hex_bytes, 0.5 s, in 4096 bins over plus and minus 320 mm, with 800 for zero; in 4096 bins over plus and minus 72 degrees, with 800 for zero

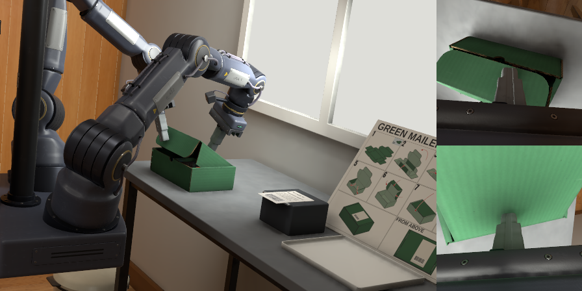R 38 423 1931, -34 92 19, -52 -35 78, 0. L -98 408 1913, 33 93 -19, -53 34 78, 0. Base. Camera 524, 3 21 98, 99 -13 0

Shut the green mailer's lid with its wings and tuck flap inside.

8097F5811800800800FF77BD82586B800800800FF1800800800
